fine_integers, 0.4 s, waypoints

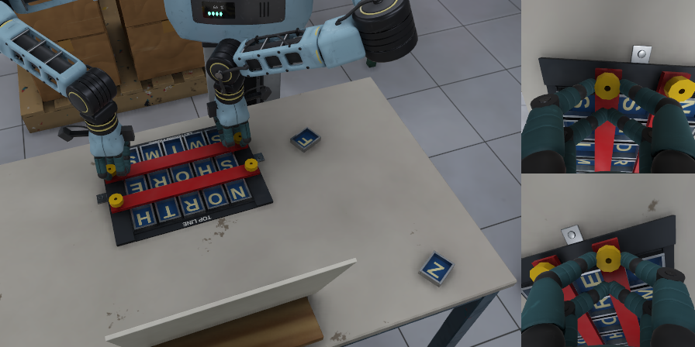R 359 -265 43, 0 0 -100, -100 -4 0, 20, tips 19 -17 130, 19 19 131, -19 6 126, -19 -4 126. L 276 -21 42, 0 0 -100, 93 36 0, 20, tips 18 17 130, 19 -19 131, -19 -5 126, -19 4 126. Base. Camera 1066 32 900, -63 1 -78, 2 100 0
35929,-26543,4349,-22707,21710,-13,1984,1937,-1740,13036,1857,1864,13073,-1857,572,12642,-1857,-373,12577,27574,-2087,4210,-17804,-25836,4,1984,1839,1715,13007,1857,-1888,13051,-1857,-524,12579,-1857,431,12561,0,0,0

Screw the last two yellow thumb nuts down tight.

37414,-27443,4372,-7818,30424,21,512,1910,1314,11407,1857,-2467,10040,-1857,-2253,10430,-1857,2489,10381,25652,-1691,4273,-28712,-12584,-3,513,1842,-1381,11334,1857,2455,10043,-1857,2187,10487,-1857,-2339,10475,8,12,0
